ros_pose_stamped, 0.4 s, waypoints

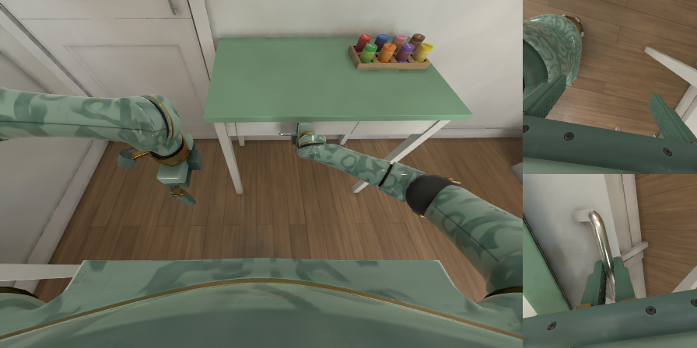R 636 -152 735, 78 0 -62, -62 -1 -78, 12. L 362 178 871, 0 0 -100, 100 3 0, 110. Base. Head 0 62. Camera 158 0 1285, 47 0 -88, 0 -100 0
right_pose: {position: {x: 0.6363, y: -0.1518, z: 0.7352}, orientation: {x: -0.641, y: 0.631, z: -0.309, w: 0.308}}
right_gripper: {position: 0.0117}
left_pose: {position: {x: 0.3621, y: 0.1777, z: 0.8715}, orientation: {x: 0.698, y: 0.716, z: 0.002, w: 0.001}}
left_gripper: {position: 0.1100}
base: {forward: 0.0000, left: 0.0000, turn_left: 0.000}
head: {pan: -0.001, tilt: 1.081}

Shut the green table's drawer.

right_pose: {position: {x: 0.6430, y: -0.1507, z: 0.7346}, orientation: {x: -0.640, y: 0.631, z: -0.311, w: 0.309}}
right_gripper: {position: 0.0000}
left_pose: {position: {x: 0.3626, y: 0.1779, z: 0.8711}, orientation: {x: 0.698, y: 0.716, z: 0.002, w: 0.001}}
